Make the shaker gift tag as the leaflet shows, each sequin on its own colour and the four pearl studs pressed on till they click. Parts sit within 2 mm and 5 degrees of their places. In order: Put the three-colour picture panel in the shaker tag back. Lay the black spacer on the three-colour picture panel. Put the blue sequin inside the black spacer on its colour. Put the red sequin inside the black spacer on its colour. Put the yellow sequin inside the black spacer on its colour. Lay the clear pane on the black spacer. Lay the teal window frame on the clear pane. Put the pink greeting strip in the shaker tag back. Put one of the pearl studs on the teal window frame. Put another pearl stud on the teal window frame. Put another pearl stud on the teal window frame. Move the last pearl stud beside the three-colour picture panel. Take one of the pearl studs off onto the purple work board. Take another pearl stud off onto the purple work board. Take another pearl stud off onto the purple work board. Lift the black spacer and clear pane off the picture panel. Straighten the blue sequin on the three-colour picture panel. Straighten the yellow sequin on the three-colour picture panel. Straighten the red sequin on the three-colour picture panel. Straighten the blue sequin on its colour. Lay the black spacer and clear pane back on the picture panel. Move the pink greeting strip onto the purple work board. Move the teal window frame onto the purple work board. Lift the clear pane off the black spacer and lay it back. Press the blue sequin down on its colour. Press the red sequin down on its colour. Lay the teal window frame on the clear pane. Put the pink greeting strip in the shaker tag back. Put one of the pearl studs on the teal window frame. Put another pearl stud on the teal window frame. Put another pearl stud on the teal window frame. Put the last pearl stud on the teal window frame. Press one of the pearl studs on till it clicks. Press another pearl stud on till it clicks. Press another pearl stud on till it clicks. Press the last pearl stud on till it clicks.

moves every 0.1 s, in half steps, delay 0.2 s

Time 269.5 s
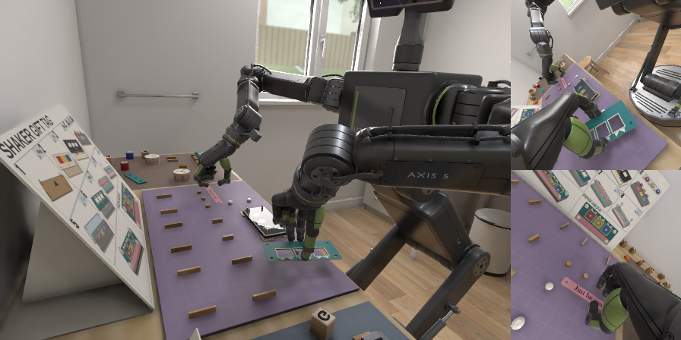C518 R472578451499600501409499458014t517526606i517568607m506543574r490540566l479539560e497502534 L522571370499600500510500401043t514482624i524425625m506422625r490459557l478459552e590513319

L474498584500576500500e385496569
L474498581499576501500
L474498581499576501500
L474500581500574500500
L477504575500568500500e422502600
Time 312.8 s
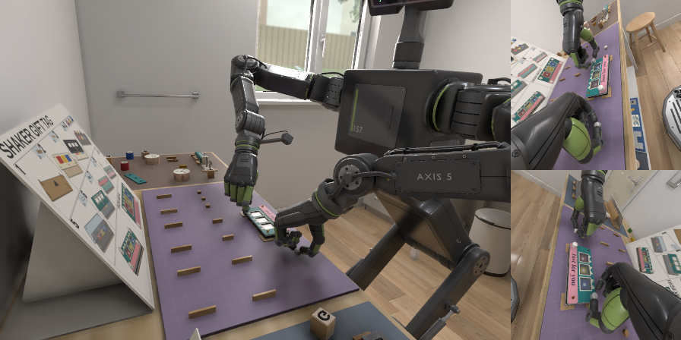C518 R497578420499600501490500401009t518529607i518564608m507544574r490539564l479539558e490496512 L523583379500600499580499440002t518466606i519443608m506456570r490460562l479461556e597514317

R501480501r500501501 L501478501e501484499
R501480504r500501501 L500474503i501507496m500500497r500499497l500500498
R501486510 L494472509
R503494523 L485472516
R503500545 L469476531m500499498r500499499l500499499
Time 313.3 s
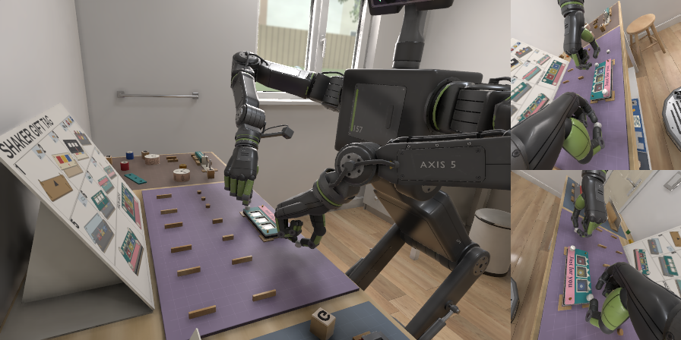C518 R497574420499600500490500401009t518529607i518564608m507544574r490540566l479539559e490493512 L523578379500600499580499440002t518466607i518444608m506456565r490459558l479460553e598511317

R503500565 L456482544
R505502572 L449490551
R505504569e527500566 L452500548r499499499l500499499
R505508552e522502547 L465508536500500503500
R503508531e513504530 L479508521
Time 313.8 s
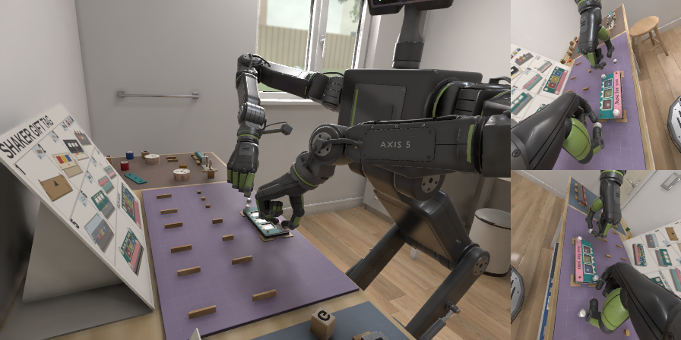C518 R498575434499600500489500401009t518529607i518564608m507544574r490540566l479539560e494494525 L513574389501600499580499440002t518466607i518444608m506455563r490458557l478459552e585509320

R504508513e503506508 L492508509
R503508503e499504501 L500508503
R501506499e497504497 L503506500
Re499502501
L501500499
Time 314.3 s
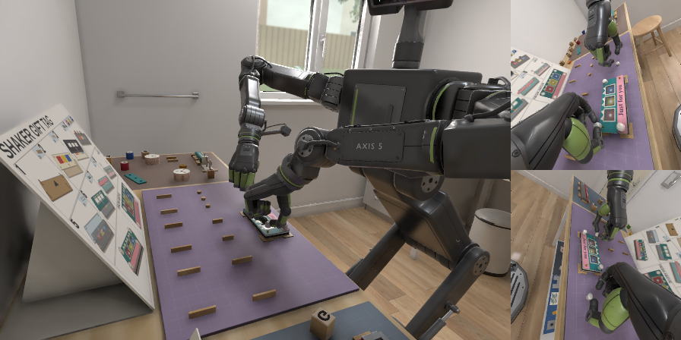C518 R498577440499600500490500401009t518529607i518564608m507544574r490540566l479539560e498495533 L508577393500600499580500440002t518466607i518444608m506455563r490458556l478458551e577511323

R501498501
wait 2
L503500503
L503502503
L503504503
L501504501
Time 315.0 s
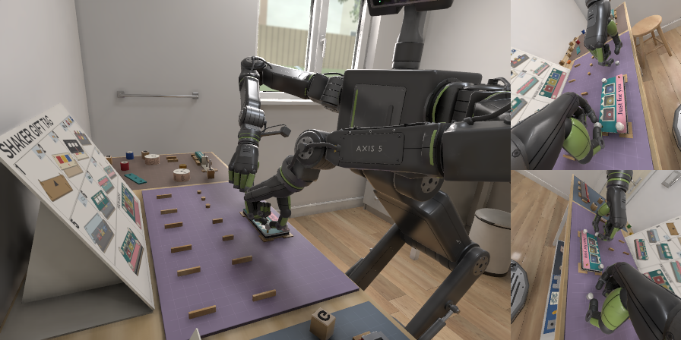C518 R498578441499600501490500401009t518529607i518564608m507544574r490540566l479539560e497495532 L509577393499600499580500440002t518466607i518444608m506455563r490458556l478458551e577512323

L500504500
L501504499
hold
hold
hold
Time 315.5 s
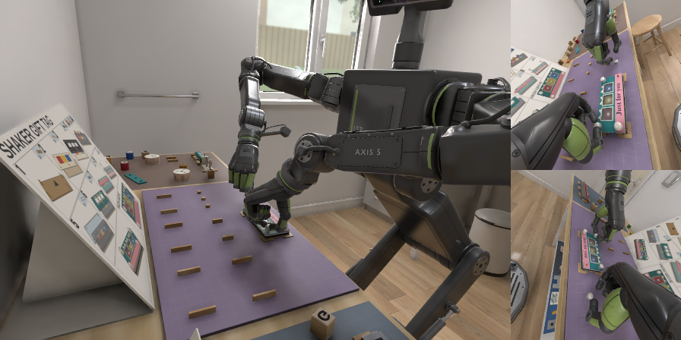C518 R498578441499600501490500401009t518529607i518564608m507544574r490540566l479539560e497495532 L508579393499600499580500440002t518466607i518444608m506455563r490458556l478458551e577513324

R503506500
R501516499500500503500
R500520500
R501518501
R501514501 L501500501
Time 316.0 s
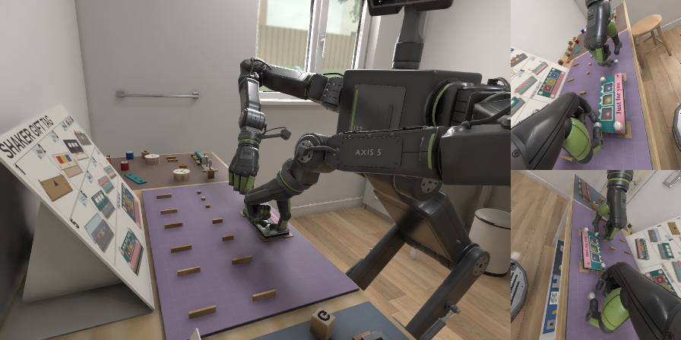C518 R498580440498600501490500401009t518529607i518564608m507544574r490540566l479539560e497497532 L509579393499600499580500440002t518466607i518444608m506455563r490458556l478458551e577513324

R503508500
R501502499 L503500500
hold
Lt500494497i501506497r500499500
Rt500505500i501495500 Lt501496498i501504498
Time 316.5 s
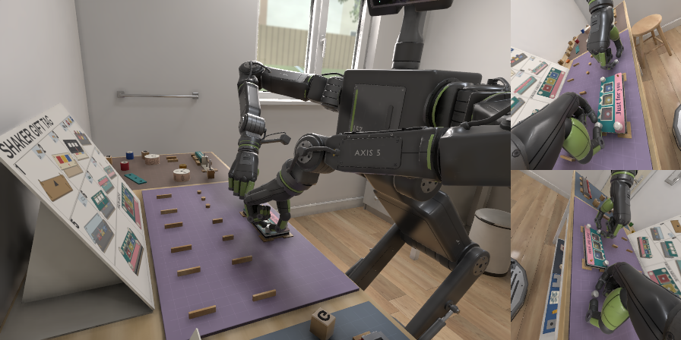C518 R498583440498600500490500401009t518529607i518564608m507544574r490540566l479539560e496499532 L508579393499600499580500440002t517466607i518444608m506455563r490458556l478458551e577513324

Lt500499499i500501499r500500499
Ri501495500 Lt500501500i500499500r500501500
Rt500502500i500495500 Lt500503500i500497500
Ri500495500 Lt500506500i499495500
Rt500498499i500499499 Lt500503500i499493500m500501505r500502503l500502504
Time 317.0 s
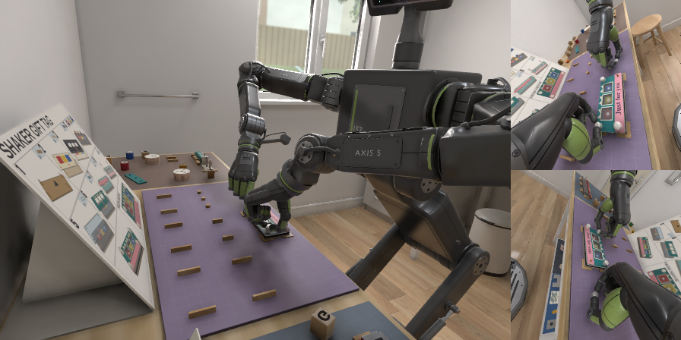C518 R498583440498600500490500401002t518534607i519559608m507544574r490540566l479539560e496499532 L509579393499600499580500440003t517467606i518443608m506455563r490458556l478458551e577513324

R501500501t500501498i500498498m500500498r500500499l500500499 Lm500501506r500501506l500501503
Rm500500497r500500497l501500497 Lm500500506r500501505l501502505
Rt500503499i500496499m500500497 Lm500500506l500500503
R501496501t500503499i501495498m500500497r500500497 L501496501m500500505r500500502l500500503
R503492500t500504499i501494498m500500497r500500497l500500498 L501492501r500500502l500500502e496486501
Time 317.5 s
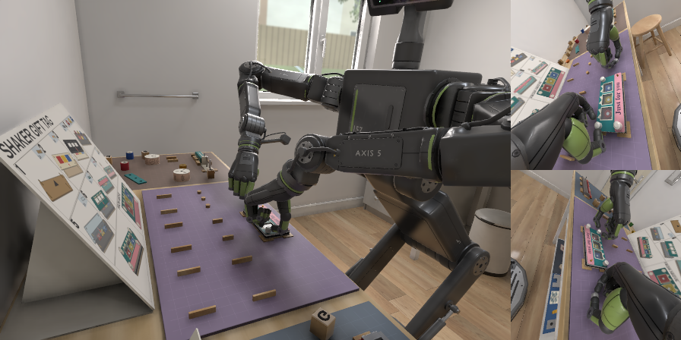C518 R498583440498600500490500401002t518534606i518558608m507544572r490540564l479539558e496499532 L509579393499600499580500440010t517470607i517436608m506456569r490460561l478460555e577513324

R503488500t500503499i501496498m500500497l500500498 L501488501r500500502e496484501
R503482500t500502499m500500497r500501498l500501498 L500484500m500500501r500500502l501500501e499488499
R501476501 L503480500r500500502l501500501e501496499
R503472497i500497498l500501499 L503478497t499506500i499495499r500500502e504494496
R508470486r499501499 L507482487t499511500i499489499l500501501
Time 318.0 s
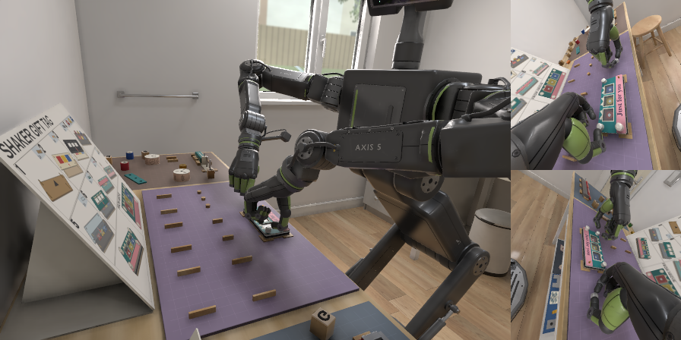C518 R498580440498600500490500401002t518533607i519557608m507544567r491540560l479540555e497498532 L508577393499600499580500440010t517470607i517435608m506456574r490460564l478460558e577510324

R517470472 L513486470
R531478446e478488448 L521484442
R542486426e470496422 L528478421
R538498436e474506427 L526482431
R524506459 L519488457
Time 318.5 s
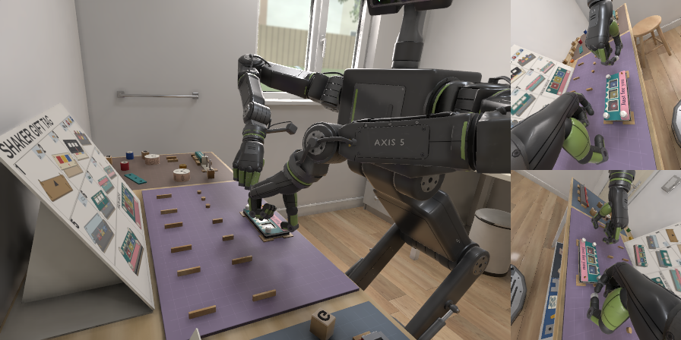C518 R502574432498600501490500401002t518533607i518557608m507544567r490541559l478540554e495494527 L511572384499600499580500440026t517481607i516425607m506456574r490460566l478461559e584509321

R510510484 L508494483
R501510499499500499500
R500506503
R501502501
R501500501
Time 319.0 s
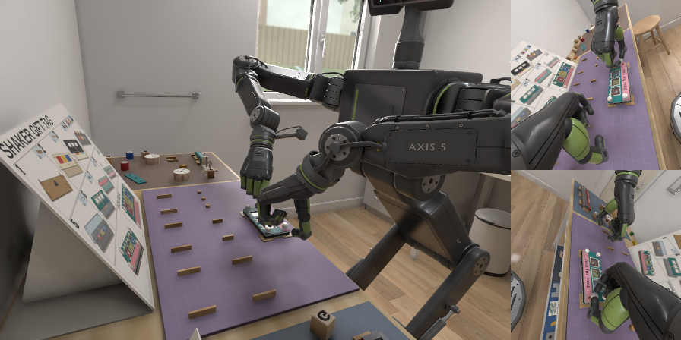C518 R507576424498600501489500401002t518533607i518557608m507544567r490541559l478540554e491496516 L515570376499600499580500440026t517481606i516425607m506456574r490460566l478461559e594508318

hold
hold
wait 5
Lt504498501i500497502m500500501
Lt526484504i500481507m499501515r500501505l501500501
Lt545464497i502460506m497471546r498491535l500500516
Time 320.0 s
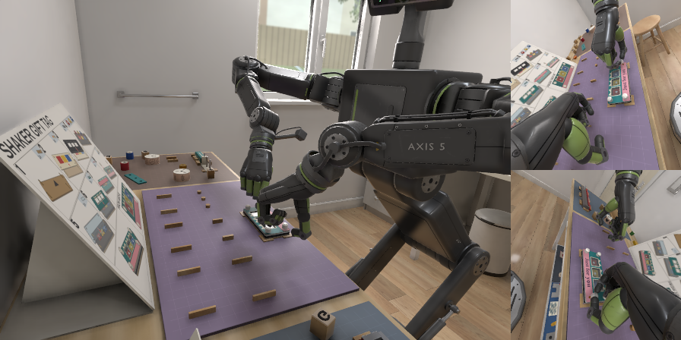C518 R507576424498600500490500401002t518533607i518557608m507544567r490541559l478540554e491496516 L515570376499600499580500440026t517481607i516424607m506456574r490460566l478461559e594508318

Lt546446482i507444492m497419544r494449554l493478541
Lt524439469i508455484m499398514r493405531l483436537
Lt496448468i508474484m501424486r493412500l482423511
Lt487468479i505490491r499450482l487440485
Lt492488491i501500501m500494494r501487491l496475485
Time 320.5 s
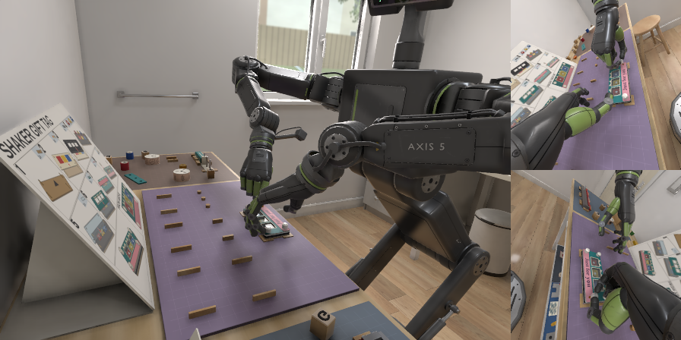C518 R507576424498600500489500401002t518533607i518557608m507544567r490541559l478540554e491496516 L515570376499600499580500440039t572419588i523363603m504368620r483390620l467421606e594508318

Lt497505504i494523519m499522512r501505504l499494495
Lt493522514i491555530m499572513r502544516l502520513
Lt482536514i492581522m501593484r505586496l510558513
Lt470544503i497566508m503574457r507584459l516577482
Lt471536494i501539498m502533458r506549451l514556459
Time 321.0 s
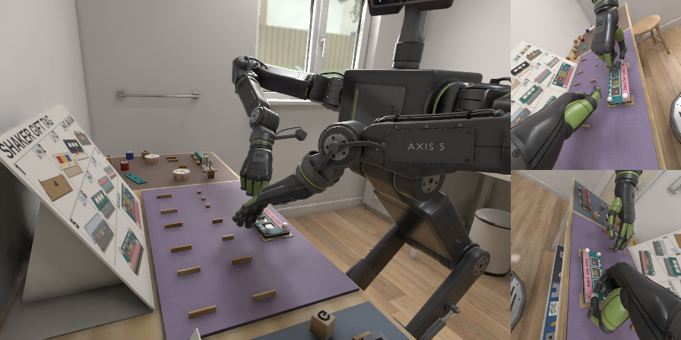C518 R507576424498600500490500401002t518533607i518557608m507544567r490541559l478540554e491496516 L515570376499600499580500440000t555412585i518394624m503403625r484391619l461392598e594508318

Lt481522494i501514497l510522461
Lt490511496i500504499m500502493r500502491
Lt496504498i500503499m500501495r500500494l501500495
R501500501 Lt498503499i500502500l500500498
R504502501 Lt499501499i500502500
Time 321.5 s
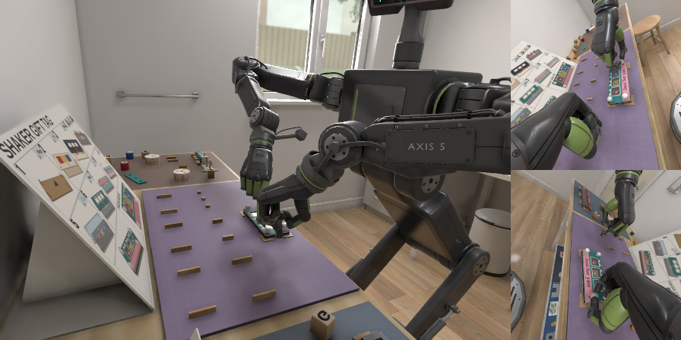C518 R507576424498600500490500401002t518533607i518557608m507544567r490541559l478540554e491496516 L515570376499600499580500440000t523454581i517448625m506456578r490461571l478461561e594508318

R507504501 Li500503499
R504506501
R501506501
R501504501
R501502501
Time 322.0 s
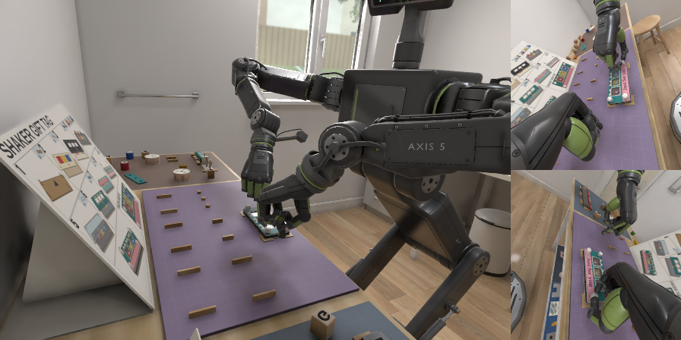C518 R507578424498600500489500401002t518533607i518557608m507544567r490541559l478540554e490498516 L515570376499600499580500440000t521456580i518454624m506457575r490460567l478461560e594508318

hold
hold
Ri501498499
Rt500501500i500499500
Rt500499500i500501500
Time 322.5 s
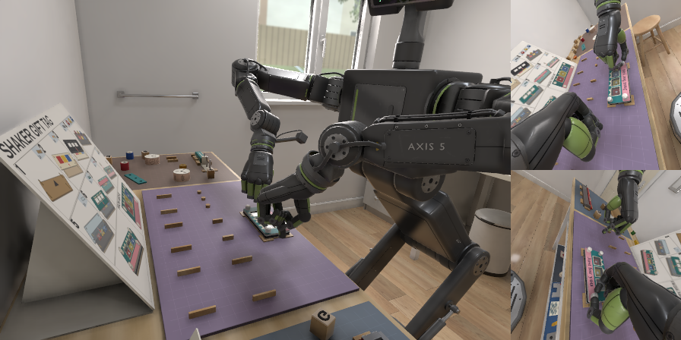C518 R507578424498600500490500401002t518533607i518557608m507544567r490541559l478540554e490498515 L515570376499600499580500440000t521456580i518454624m506457575r490460567l478461560e594508318

Rt500496500i499503500
Rt500494500i499506500
Rt500497500i499506500m500500503r500500502l500500502
Rm500500505l500499504
Rt500501500m500500506
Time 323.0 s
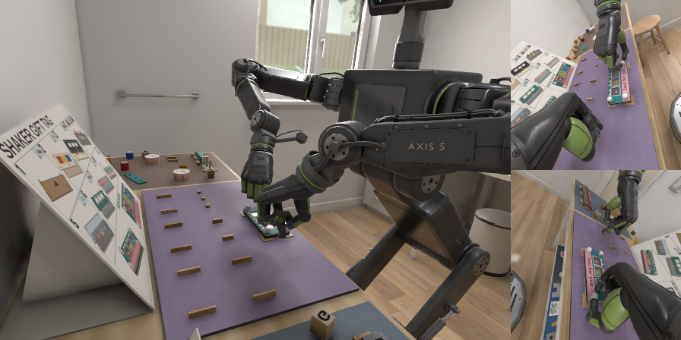C518 R507578424498600500490500401008t518529607i518561608m507544567r490541559l478540554e490498516 L515570376499600499580500440000t521456580i518454624m506457575r490460567l478461560e594508318

Rr500500502l501499503 L501496504
R501496501m499500503r500500502 L499496510506508500500
R501492501r500500502 L496498518510518501500
R501488501r500500502l500500501 L490500533518532504500
R501484501 L486500545526546508500
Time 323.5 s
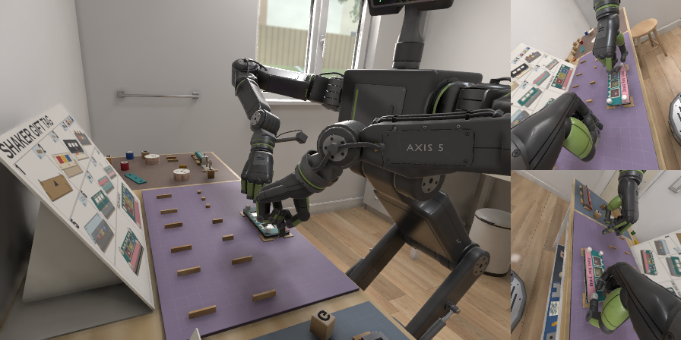C518 R507578424498600500489500401009t518529607i518564608m506543574r490541563l479539559e490498516 L514570377499600502578501437000t521456580i518454624m506457575r490460567l478461560e593508318

R501482501r500500502 L483500551530552513500
R500480503t499495500i499506500r500499501 L483500551530552515500
R492484511500504500500t499489500i499511500r500499501 L488500538523540514500
R478490523500508500500t499490500 L493500524514524508500
R455490546500516500500 L499502513506510506500
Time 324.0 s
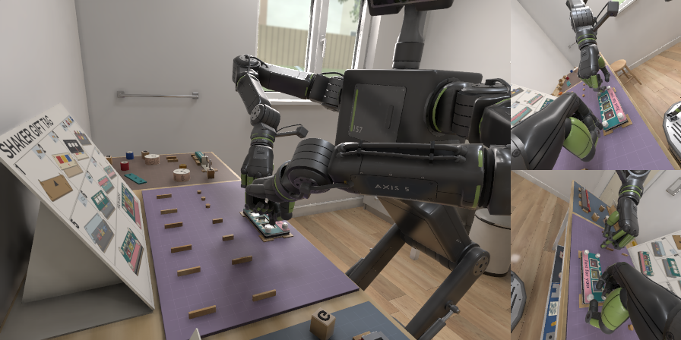C518 R507574425498600500489500401014t517527607i517567608m506543574r490541565l478539559e491495516 L510571390496597526545525414000t521456580i518454624m506457575r490460567l478461560e586519320

R434486567500522500500 L500504506
R424484577500526500500e537492579 L501504501
R427484574500526500500e539504575 L501502501
R444486554500520500500e529516556 L501502501e493496501
R466492534500512500500e519516535
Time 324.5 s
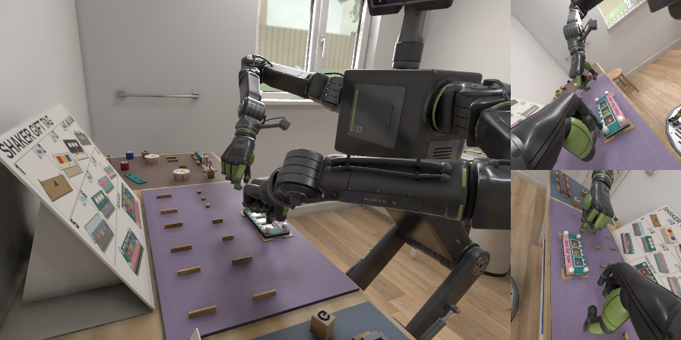C518 R491571440499600500471500404026t517518607i517575608m506544574r490540566l478539559e497494532 L509572392495595530538530412000t521456580i518454624m506457575r490460567l478461560e584523322

R486496514
hold
L503498500500502500500
hold
L503498500500500500500
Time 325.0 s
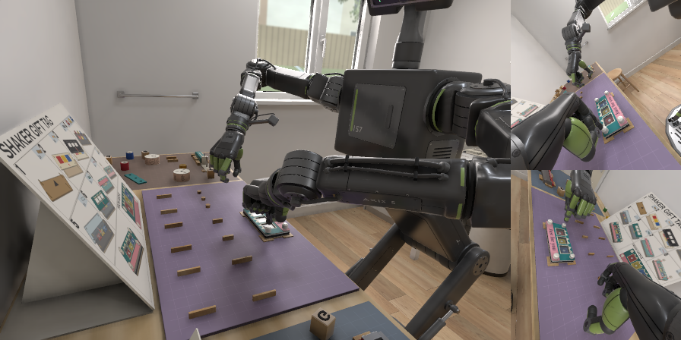C518 R485570446499600500464500407026t517518607i517575608m506544574r490540566l478539559e502497540 L509572392495595530538529412000t521456580i518454624m506457575r490460567l478461560e584523322

hold
L501506499
L501514499501500499500
L503520500
L504522499
L504524496
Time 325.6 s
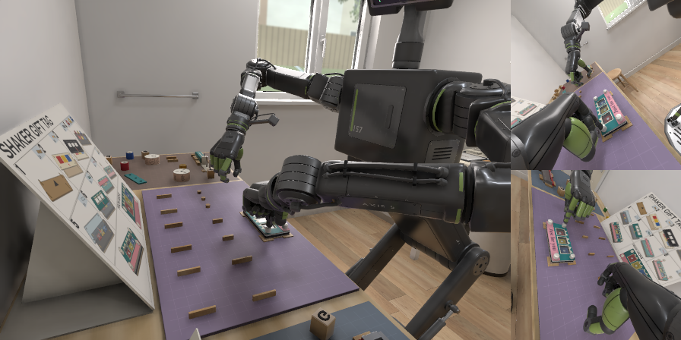C518 R485570446499600500464500407026t517518607i517575608m506544574r490540566l478539559e502496540 L509574392496595530537530412000t521456580i518454624m506457575r490460567l478461560e583524322

L504530496
L504530496
hold
hold
R499498499 L503518500
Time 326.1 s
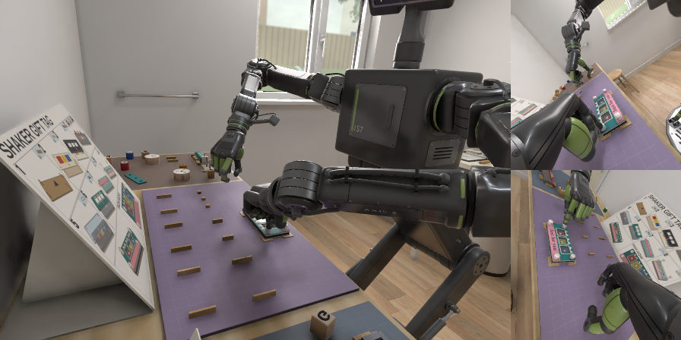C518 R485570446499600500464500407026t517518607i517575608m506544574r490540566l478539559e502496540 L509575392495595532537531413000t521456580i517453624m506457575r490460567l478461560e584525322

L501506501
L503494503
L504486501i500498501
L510482504i499497501
L520482508i500498501e508484494
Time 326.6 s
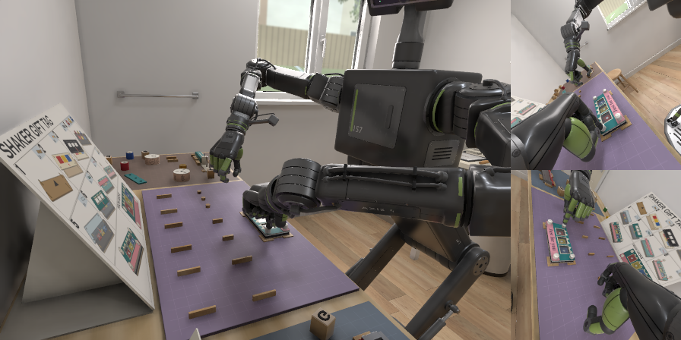C518 R485570446499600500464500407026t517518607i517575608m506544574r490540566l478539559e502496540 L509575392496595531538530412000t521456580i518454624m506457575r490460567l478461560e584525322

L534488517e517484491
L544492521
L540498517
L526502511
L513508507
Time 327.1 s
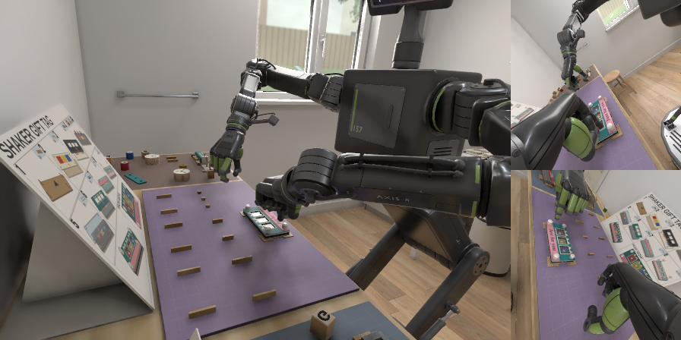C518 R485570446499600500464500407026t517518607i517575608m506544574r490540566l478539559e502496540 L517572395496595530538530412000t521456580i518452625m506457575r490460567l478461560e587522321

L504514501
L501518499
L503520497
L504524496
L504530496
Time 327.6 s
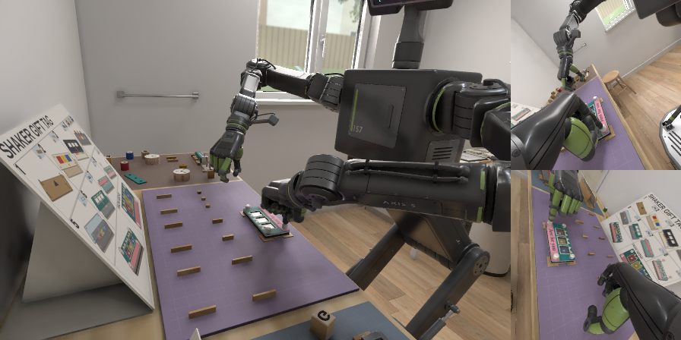C518 R485570446499600500464500407026t517518607i517575608m506544574r490540566l478539559e502496540 L519574396496595531538530412000t521456580i518452625m506457575r490460567l478461560e589523320

Li500502499
L506526497
Li500503499
Li500505499
hold
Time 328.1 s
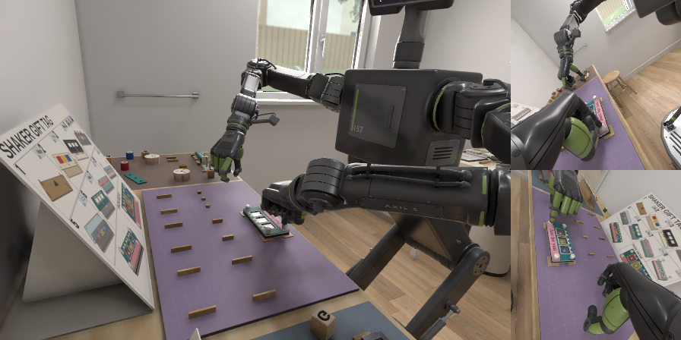C518 R485570446499600500464500407026t517518607i517575608m506544574r490540566l478539559e502496540 L519575396495595532537531413000t521456580i517449625m506457575r490460567l478461560e590524320

L503520497
L503510500i500504499
L503502500i500504499
L503492500i500504499
L500484506i500504498
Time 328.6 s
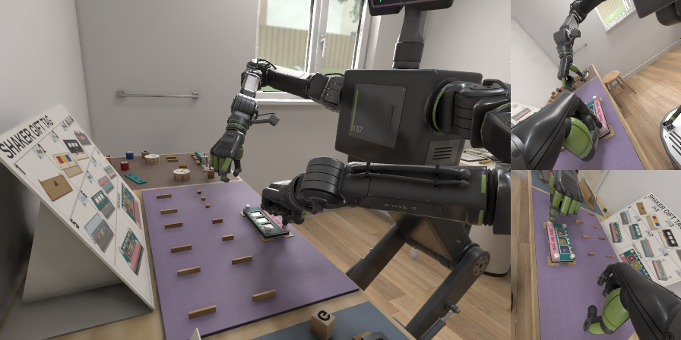C518 R485570446499600500464500407026t517518607i517575608m506544574r490540566l478539559e502496540 L519575396495595531537531412000t521456580i517451625m506457575r490460567l478461560e590524320

L494482520499500501500e479484504
L483484543i500498501
L471488570
L462494589
L460498595i500499500e410488543
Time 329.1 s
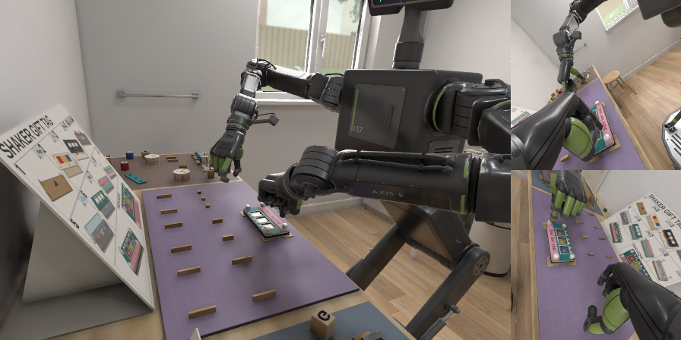C518 R485570446499600500464500407026t517518607i517575608m506544574r490540566l478539559e502496540 L516572402495595530537530412000t521456580i517453624m506457575r490460567l478461560e585521321

L465500584
L476502558499500501500
L489506531
L497510511i499498501
L503514500
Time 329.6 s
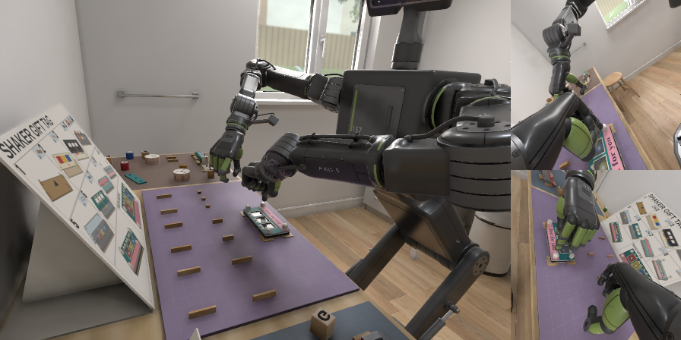C518 R485570446499600500464500407026t517518607i517575608m506544574r490540566l478539559e502497540 L507572423496595530537529412000t521456580i518454624m506457575r490460567l478461560e566520331

L504518496
L504522496
L504526493
L504530493
hold
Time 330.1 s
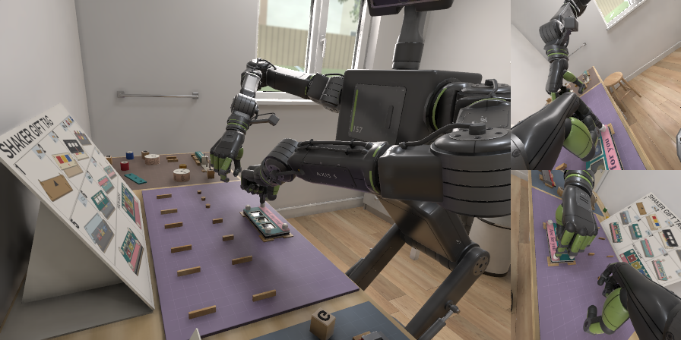C518 R485569446499600500464500407026t517518607i517575608m506544574r490540566l478539559e502497540 L507575424494595531537530412000t521456580i517451625m506457575r490460567l478461560e564522332

Li500503499
hold
Li501503499
Li501503499
L506518497i501504499
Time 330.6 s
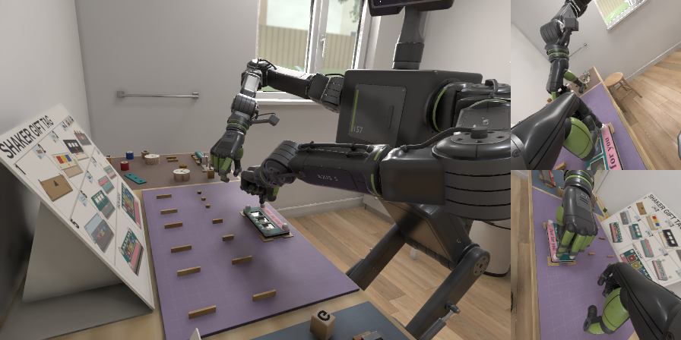C518 R485570446499600500464500407026t517518607i517575608m506544574r490540566l478539559e502497540 L506575423494595531537531412000t521456580i517451625m506457575r490460567l478461560e565523332

L504506499
L506496500
L503488500
L497484497i500502499
L489486494i499500500
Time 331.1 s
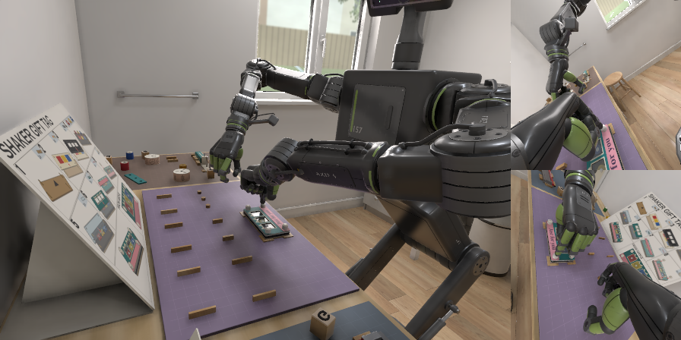C518 R485570446499600500464500407026t517518607i517575608m506544574r490540566l478539559e502497540 L506574423495595530537529412000t521456580i518453624m506457575r490460567l478461560e565522332

R503498500 L474490486e493504507
L459494479e486504511
L462498482i500498501
L477504489
L491506494
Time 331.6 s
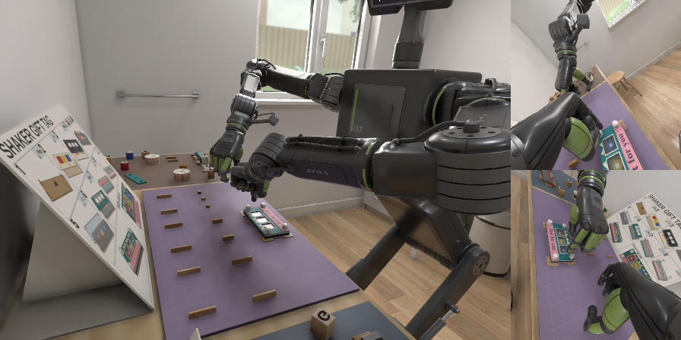C518 R485570446499600500464500407026t517518607i517575608m506544574r490540566l478539559e502496540 L499572420496595530537529412000t521456580i517454624m506457575r490460567l478461560e563522333

L499512499
L501516499
L503520497
L504524496
L504530493i499499500
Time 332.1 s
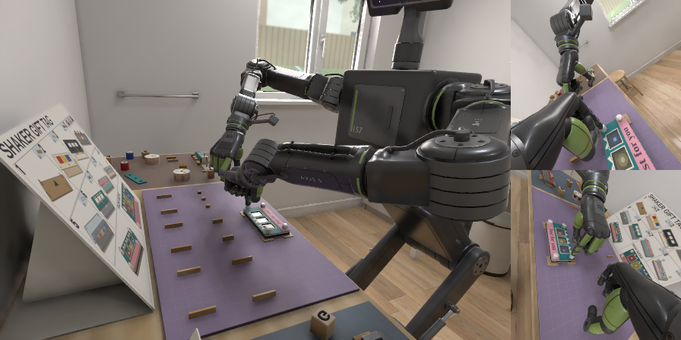C518 R485570446499600500464500407026t517518607i517575608m506544574r490540566l478539559e502497540 L497575419495595530537530412000t521456580i518453624m506457575r490460567l478461560e562524334

L504530493
L506528494
hold
hold
L504516496
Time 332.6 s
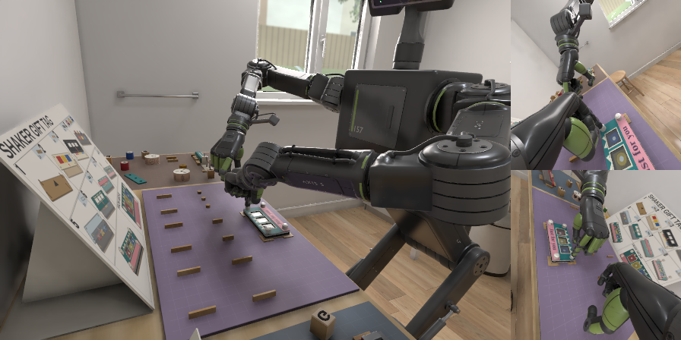C518 R485570446499600500464500407026t517518607i517575608m506544574r490540566l478539559e502497540 L497575419494595531537531412000t521456580i517452625m506457575r490460567l478461560e562526334

L503506497
L501496499
L503486497
L508482486497500500500
L515480470493500499500e513470484
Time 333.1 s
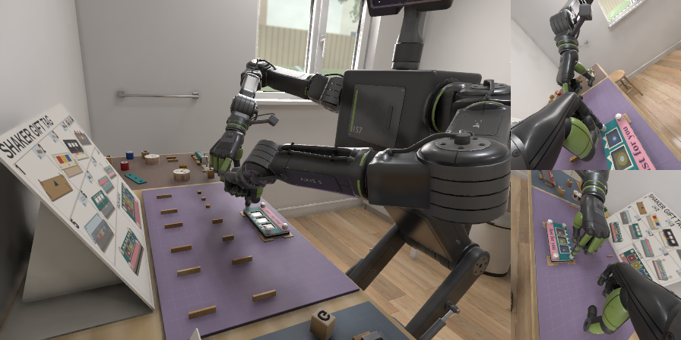C518 R485570446499600500464500407026t517518607i517575608m506544574r490540566l478539559e502497540 L497575419496595530537529412000t521456580i517453624m506457575r490460567l478461560e562525334

L528482440486500497500e531462471
L538484413480500497500i500498501e548464463
L542482398477500497500e561462459
L544480395477500497500e562462463
L543478396477500497500e563464467
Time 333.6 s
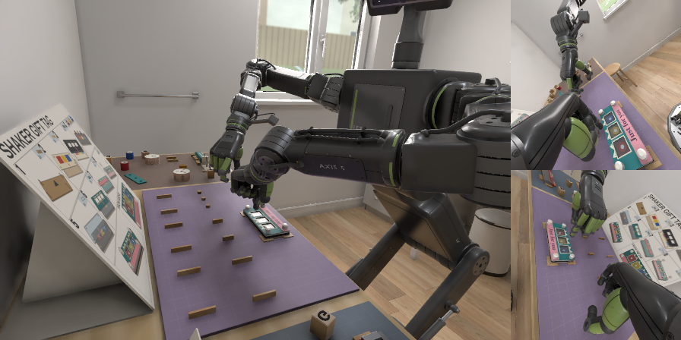C518 R485570446499600500464500407026t517518607i517575608m506544574r490540566l478539559e502496540 L503571404497598519538518409000t521456580i517453624m506457575r490460567l478461560e569518329

L540480405477500497500e556472474
L531484429483500497500e541480484
L518490456489500497500
L508496480
hold
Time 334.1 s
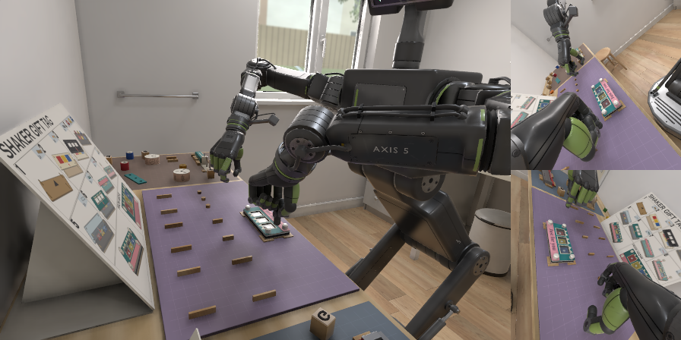C518 R485570446499600500464500407026t517518607i517575608m506544574r490540566l478539559e502496540 L513566380499600501538501408000t521456580i517452625m506457575r490460567l478461560e584510321

hold
hold
hold
hold
hold
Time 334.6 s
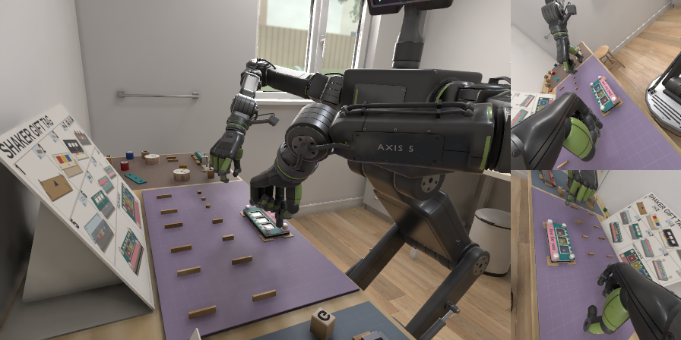C518 R485570446499600500464500407026t517518607i517575608m506544574r490540566l478539559e502496540 L513566378500600500538500408000t521456580i517452625m506457575r490460567l478461560e585509320

hold
hold
hold
hold
hold
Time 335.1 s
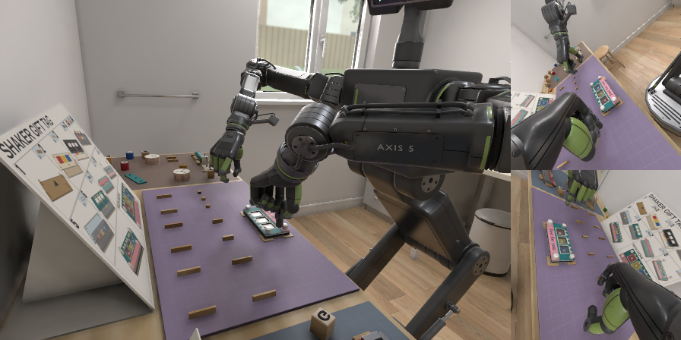C518 R485570446499600500464500407026t517518607i517575608m506544574r490540566l478539559e502496540 L513566378499600499538500408000t521456580i517452625m506457575r490460567l478461560e585509320

done
